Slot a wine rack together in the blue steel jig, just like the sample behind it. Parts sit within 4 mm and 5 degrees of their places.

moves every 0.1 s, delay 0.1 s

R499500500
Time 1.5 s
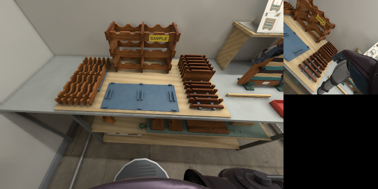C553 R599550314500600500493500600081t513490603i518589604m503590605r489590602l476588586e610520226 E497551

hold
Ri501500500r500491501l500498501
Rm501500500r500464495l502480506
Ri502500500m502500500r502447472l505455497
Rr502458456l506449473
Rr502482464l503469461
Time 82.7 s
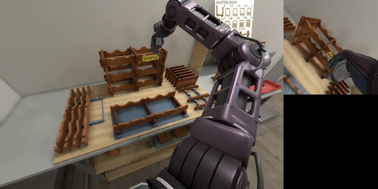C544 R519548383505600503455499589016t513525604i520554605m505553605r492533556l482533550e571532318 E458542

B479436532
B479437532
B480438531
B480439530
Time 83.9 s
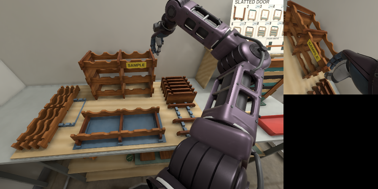C544 R519548383505600503455499589016t513525604i520554605m505553605r492533556l482533550e571532318 E458542

B493480510
B495486507
B497493504
hold
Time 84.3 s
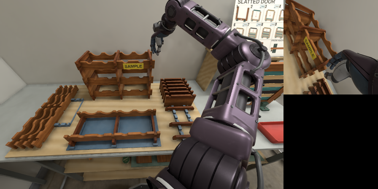C544 R518548382505600503455499589016t513525604i520554605m505553605r492533556l482533550e571532318 E458542

hold
hold
hold
R501501501
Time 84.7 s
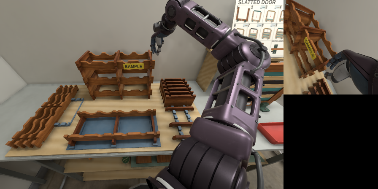C544 R519548383505600503455499589016t513525604i520554605m505553605r492533556l482533550e571532318 E458542

R504503510500502500500
R509507521500504500500
R516514534500510501500
R522521542500515502500
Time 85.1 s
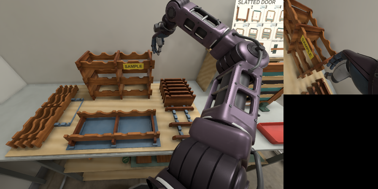C544 R521549387505600503457500590016t513525604i520554605m505553605r492533556l482533550e570532319 E458542

R526526544500519503500
R528528541500520503500e484509513
R530532537500519502500e483512515
R531535533500516502500e484515513
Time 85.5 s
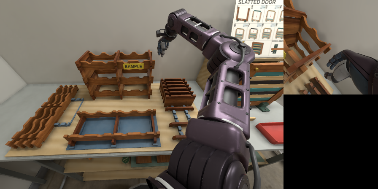C544 R531559404502600500480500598016t513525604i520554605m505554605r492533556l482533550e564533323 E458542

R532539528501510501500e487517512
R532542522501505500500
R532544514
R531544506
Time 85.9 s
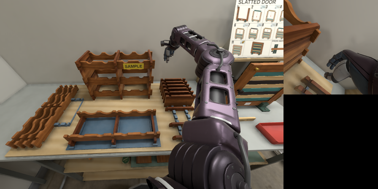C544 R543575416500600499495501600016t513525604i520554605m505554605r492533556l482533550e558540328 E458542

R529542499
R525539493
R518532490
R513526489
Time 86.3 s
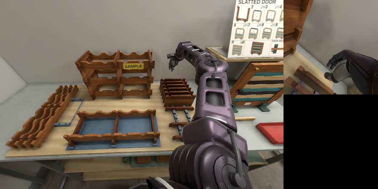C544 R555593418500600500496500600016t513525604i520554605m505554605r492533556l482533550e562548327 E458542

R508518491
R505513493
R502507495
R500503497
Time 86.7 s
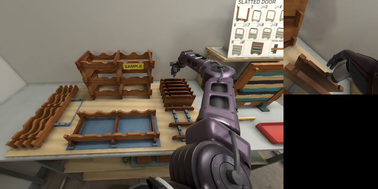C544 R560601415500600500496500600016t513525604i520554605m505554605r492533556l482533550e567551325 E458542

hold
hold
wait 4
R499498498
hold
